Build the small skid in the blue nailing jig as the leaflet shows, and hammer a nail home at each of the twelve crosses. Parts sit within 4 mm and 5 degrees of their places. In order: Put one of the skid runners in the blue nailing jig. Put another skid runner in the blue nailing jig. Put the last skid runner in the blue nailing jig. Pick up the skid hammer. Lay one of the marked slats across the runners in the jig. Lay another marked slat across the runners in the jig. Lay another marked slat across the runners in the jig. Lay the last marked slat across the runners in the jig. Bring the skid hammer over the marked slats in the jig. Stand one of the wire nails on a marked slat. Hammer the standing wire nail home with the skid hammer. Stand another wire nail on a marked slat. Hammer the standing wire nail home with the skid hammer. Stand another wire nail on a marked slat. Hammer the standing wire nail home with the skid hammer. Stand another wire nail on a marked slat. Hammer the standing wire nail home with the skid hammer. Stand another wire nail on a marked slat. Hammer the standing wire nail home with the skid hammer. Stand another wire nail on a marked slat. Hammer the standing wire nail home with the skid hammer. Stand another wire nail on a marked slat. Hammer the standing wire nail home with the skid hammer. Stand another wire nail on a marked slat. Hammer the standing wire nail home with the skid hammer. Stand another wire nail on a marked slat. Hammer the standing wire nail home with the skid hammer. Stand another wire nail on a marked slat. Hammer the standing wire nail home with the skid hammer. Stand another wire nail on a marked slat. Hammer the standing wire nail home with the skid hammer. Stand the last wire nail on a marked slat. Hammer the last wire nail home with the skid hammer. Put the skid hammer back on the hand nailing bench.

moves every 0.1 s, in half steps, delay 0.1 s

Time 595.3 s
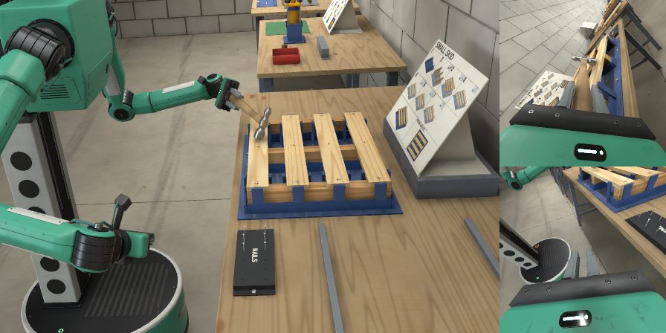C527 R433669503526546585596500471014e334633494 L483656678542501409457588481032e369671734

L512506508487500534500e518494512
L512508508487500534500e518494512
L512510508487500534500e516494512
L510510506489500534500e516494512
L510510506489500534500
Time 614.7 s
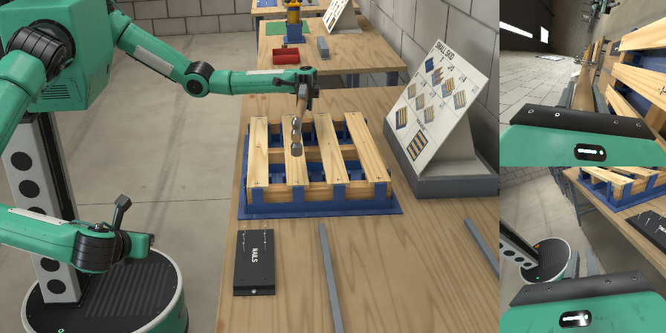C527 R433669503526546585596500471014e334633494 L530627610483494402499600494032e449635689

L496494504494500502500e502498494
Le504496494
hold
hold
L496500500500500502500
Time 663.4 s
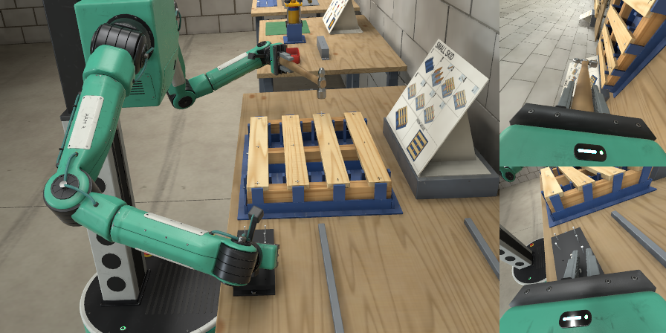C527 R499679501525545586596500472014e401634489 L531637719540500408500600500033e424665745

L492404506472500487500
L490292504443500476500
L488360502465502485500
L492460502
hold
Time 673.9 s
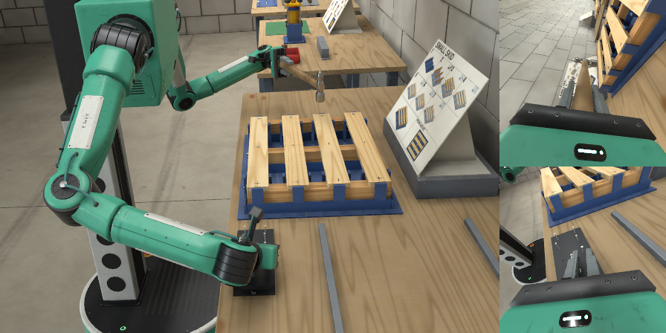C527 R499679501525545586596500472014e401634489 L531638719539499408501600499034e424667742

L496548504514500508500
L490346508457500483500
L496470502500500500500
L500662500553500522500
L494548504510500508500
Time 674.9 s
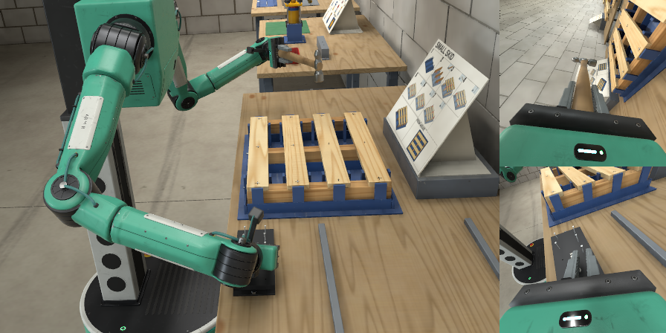C527 R499679500525545586596500472014e401634489 L530629720539491408503600492032e426667742

L500498502494498498500
L498496500492498496500
L498494500492500496500
L502494500492502496500
L508580500516500507500
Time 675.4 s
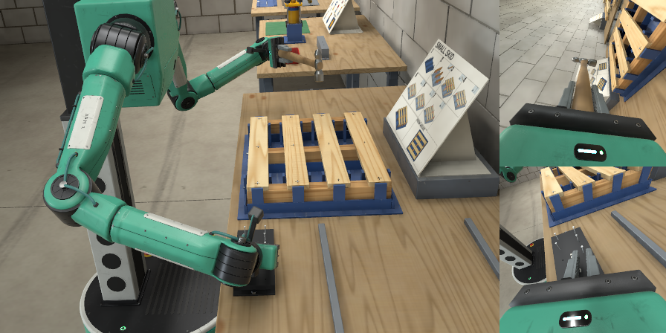C527 R499679501525545586596500472014e401634489 L530629720539491408503600491032e426667742

L512730498561498526500
L502672500545498518500
L492404504468500487500
L494372504468500487500
L498592500534500513500
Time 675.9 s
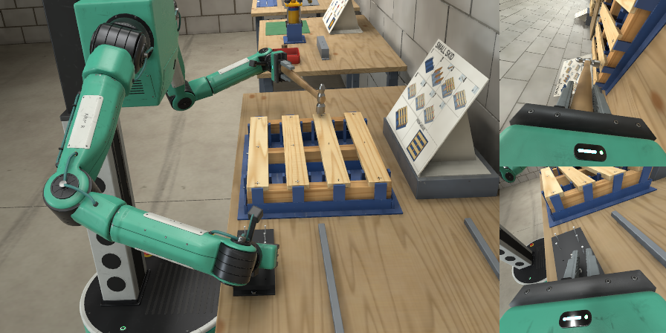C527 R499679501525545586596500472014e401634489 L531641720540499408500600499034e424667743

L496638502541500517500
L490404508472502489500
L494374506470500489500e522504493
L500596498537500515500e489486528
L498638500543500519500e481488525
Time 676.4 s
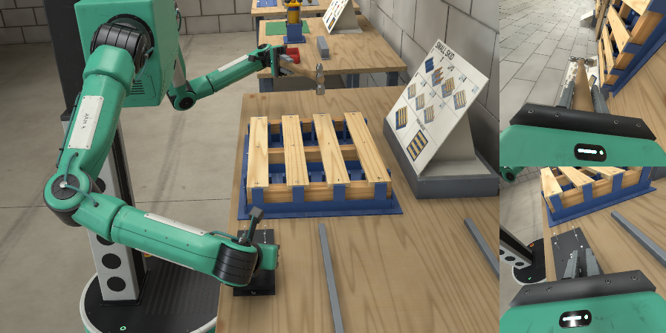C527 R499679501525545586596500472014e401634489 L531644720540503408499600503031e424666743

L490402508474500489500e516506487
L490290506445500478500e537512475
L490360502465502485500e528504487
L492462502e512502494
Le504500498
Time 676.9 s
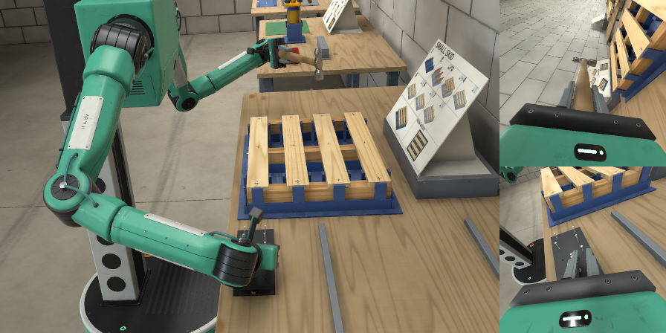C527 R499679500525545586596500472014e401634489 L530629720539489409504599489032e426667741

hold
hold
L500494496
L504520494500500500500
L508650494539500515500
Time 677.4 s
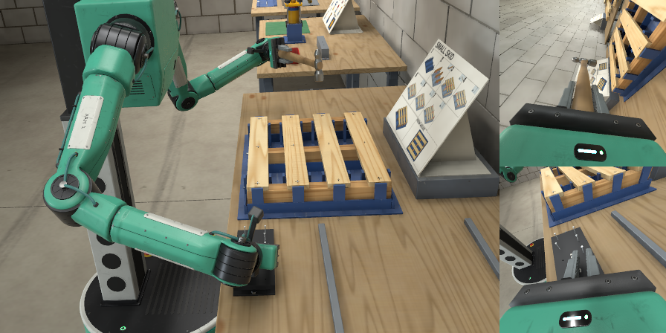C527 R499679501525545586596500472014e401634489 L530630720539491409503600491032e426667742

L506742500567500526500
L496552504512500506500
L492346504459500485500e523510481
L498466500504500502500e504494512
L500660500555500522500e477482535
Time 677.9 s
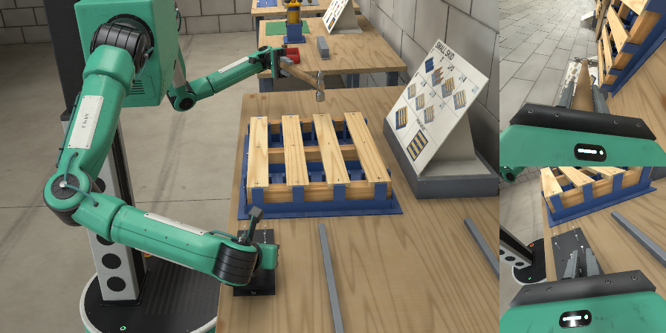C527 R499679501525545586596500472014e401634489 L531639720539497408502600497034e425667742

L494548504512500508500e490496508
L490342508455500482500e523512477
L496468502500500500500e504496506
L500662498551500520500e479484531
L494550502512500506500e492496506
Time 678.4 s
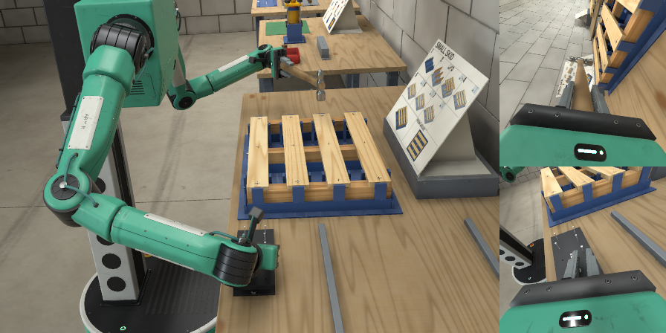C527 R499679500525545586596500472014e401634489 L531650720540510409496599509033e424666744

L490346506455500484500e525512477
L498472500504500502500e506496506
L500660498557500522500e481482533
L494548502516500507500e492496508
L490322508451500482500
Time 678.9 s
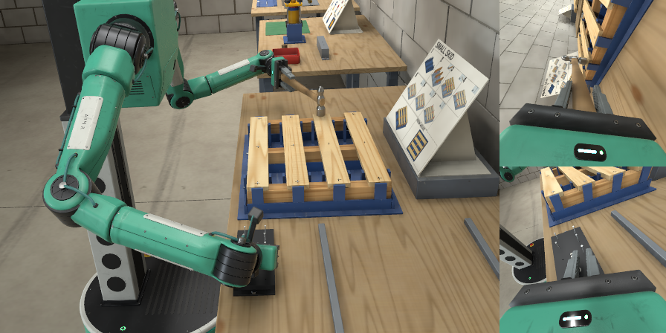C527 R499679500525545586596500472014e401634489 L531658720539518410493598516045e422666745

L490314506453502482500
L492416502
L496490500
hold
L498524502502500500500
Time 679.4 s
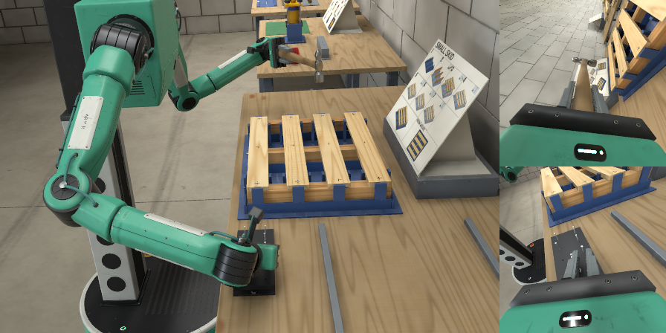C527 R499679501525545586596500472014e401634489 L530630721539492408503600492032e427667742

L506652498539498515500
L506742498563498526500
L498550502508500506500
L492346504459500485500
L498466500504500502500
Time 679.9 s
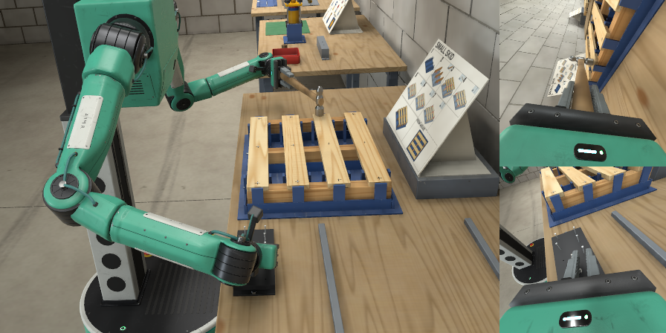C527 R499679501525545586596500472014e401634489 L531648721540503408498600503034e423667742

L500662498555500522500
L496548504514500508500
L492344508457500483500
L498468502498500500500
L500664498553500520500e479484529
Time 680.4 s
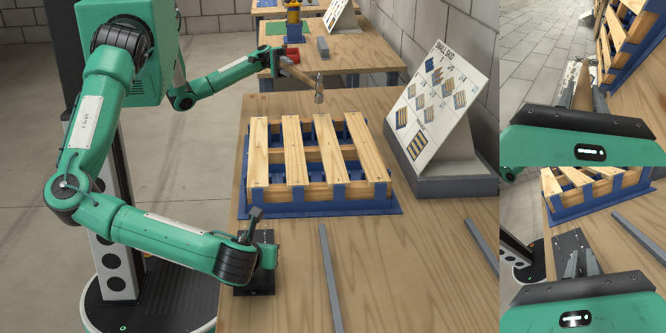C527 R499679501525545586596500472014e401634489 L531639721540499408501600499034e424667742

L494548502512500506500e494498504
L490344504455502484500e527512477
L498468500500500500500e506496506
L500664498553500520500e479484531
L494550502512500508500e492498506
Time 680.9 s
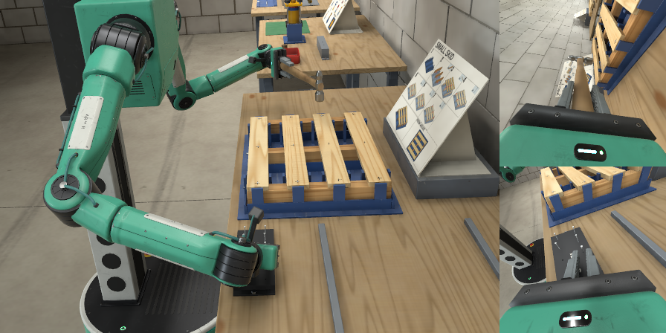C527 R499679500525545586596500472014e401634489 L531651720540512409496599511033e424666743

L492320506447500480500e533514473
L492314504455500482500e535508479
L490418502e518502491
L494492502
hold
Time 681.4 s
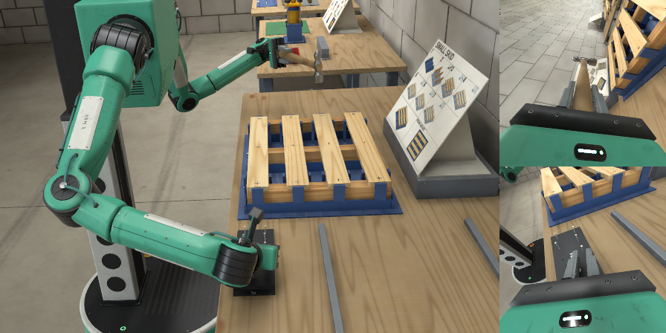C527 R499679500525545586596500472014e401634489 L530630720540492409503600492032e427667741

L498496502494500496500
L498496500492500496500
R498500506500502500500 L498496500490500496500
R500502514
R503504520
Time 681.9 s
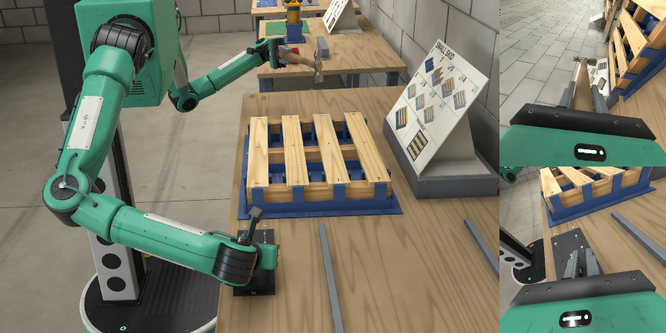C527 R499679501526545585596501471014e401634489 L530630721540490409503600491032e427668740

R503504520
R502506514
R500506506 L498496500492500496500
R498506502
R498504502
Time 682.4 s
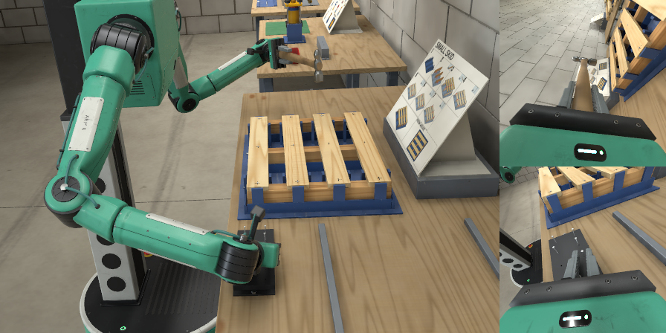C527 R500681505526545585596501471014e401636490 L530630721540489409504599490032e427668740

R498502500
R498500500
hold
hold
R498494500
R498490498
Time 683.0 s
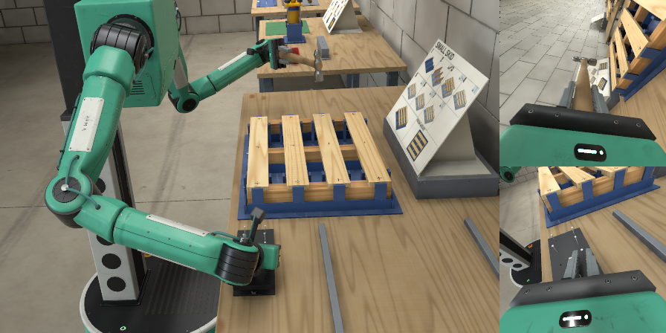C527 R500682505526545585596501471014e401636491 L530630721540489409504599490032e427668740

hold
R498500500
R498504500
R500504500
hold
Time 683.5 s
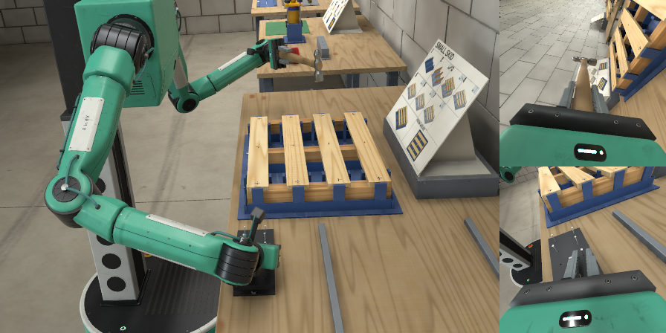C527 R500682504526545585596501471014e401636490 L530630721540489409504599490032e427668740

hold
hold
R498498500500500500497
hold
R498498502498500500497
hold
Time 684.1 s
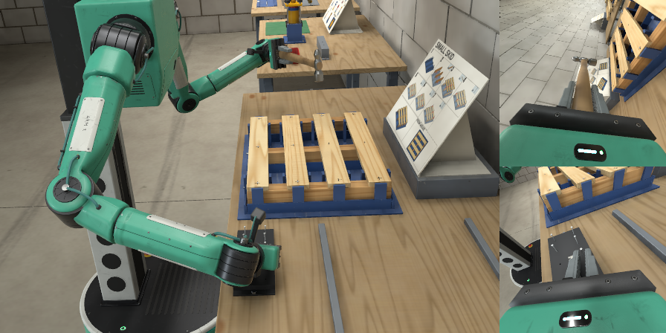C527 R500682504526545585596501471007e401636490 L530630721540489409504599490032e427668740

R498498500500500498497
R498498500
hold
hold
hold
R498498500500500500496
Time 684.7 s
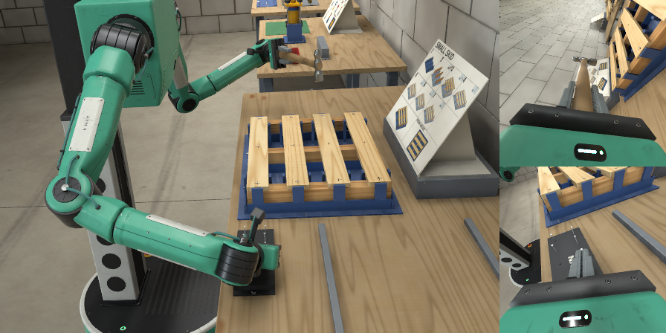C527 R500682504526545585596500471002e401636491 L530630721540489409504599490032e427668740

hold
hold
R498498500500500500508
hold
hold
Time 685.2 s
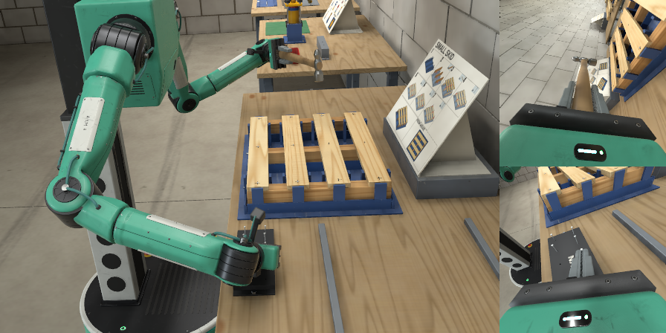C527 R500682504526545585596500471001e401636491 L530630721540489409504599490032e427668740

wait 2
R498492500500500500508
R498486500
R498478502
R498472502
R498458502
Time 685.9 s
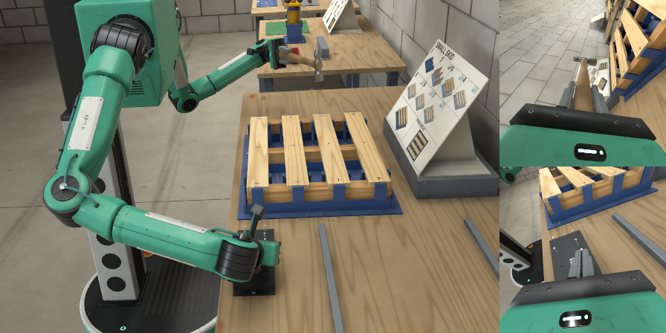C527 R500679504526545585596500471002e401635490 L530630721540489409504599490032e427668740

R500442504 L498496498494502498500
R506422514 L505496478494506498500
R513412530 L516498453494510496500
R524424553 L526500429492512496500
R533442573 L531502413492516496500
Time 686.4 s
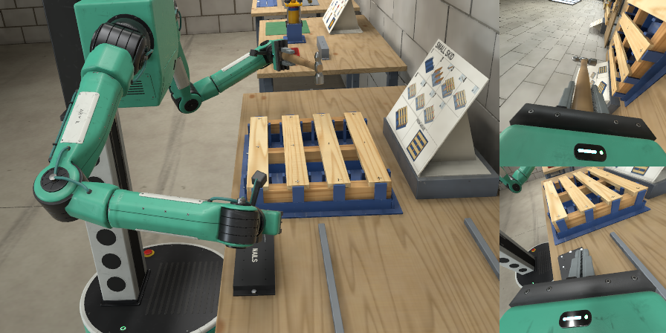C527 R502660509525546585596500471002e398629486 L533631713535489407503599490032e430668739

R537468585 L533504405492518496500
R541488593 L533504405492518496500
R543498597500502498500 L531502405492518498500
R543500597 L531502405492518498500
R543500595 L531502407492518496500
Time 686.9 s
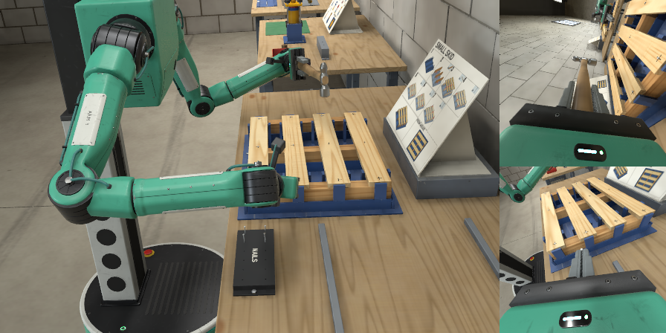C527 R514655533526546585596500471002e405631486 L542633688518487403502599488032e443669730

R543500597 L531502411492516496500
R543500595 L525502427492514498500
R543500597 L516500447492510500500
R543500597 L507496476
R543500599
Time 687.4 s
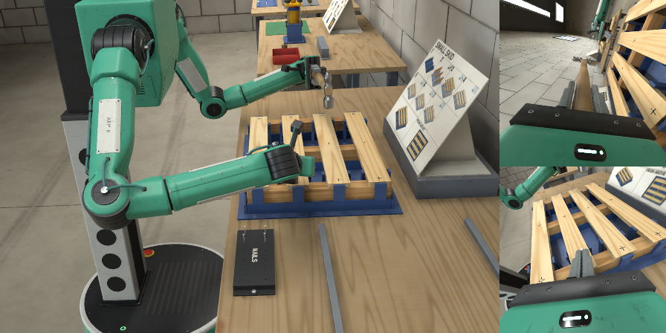C527 R526655558526545585596501471002e419638491 L549635668506486401501599486032e456668721

R543500599 L498494502494500498500
R543500599e568542550
R545500596 L498496502494500500500
R545502596
R543500597
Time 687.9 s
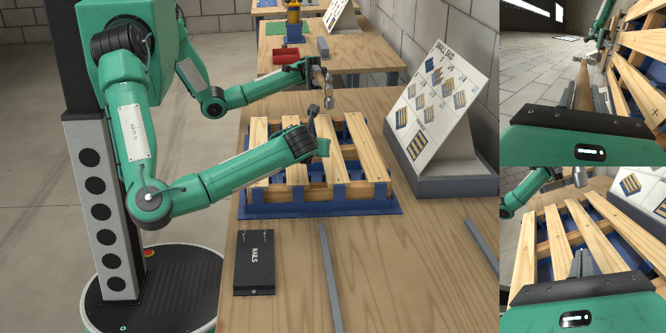C527 R538656584526545585596501471002e437648502 L549635668506486401501599486032e457668720

R543500595 L496496500
R541504593 L498508498498500502500
R539508587 L498520498504500502500
R530514569 L498524498506500500500
R520518549 L498520498502500500500
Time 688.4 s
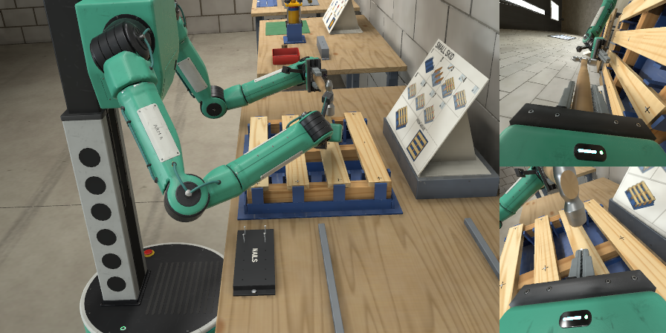C527 R550658609525546585596501471002e454654517 L549638667506491401500600491032e457668721

R509512524 L496510498498500500500
R502502508
hold
hold
R496500498498500500500 L498466506484500501500
R496502496494500500500 L496436512474500501500
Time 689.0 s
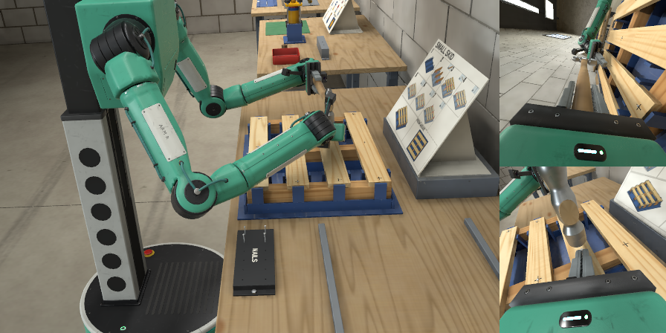C527 R552660613526546585596500471002e458655522 L549641667506495400500600495032e456668722

R496502496492500502500 L495412516468500499500
R496502498492500502500 L495406518468500499500
R496508500 L495416518470502501500
R496514500498500500500 L495432516474502501500
R496516500498500500500 L496460508
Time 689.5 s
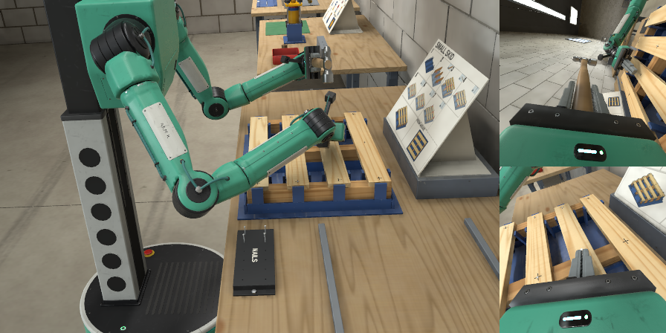C527 R552662613525551582596500471002e459654521 L549621671506472404499596472032e458668718

R498518500 L498484502492498500500
R498518502e498508512
R498516500
R498512500 L498496500494502498500
R498510500
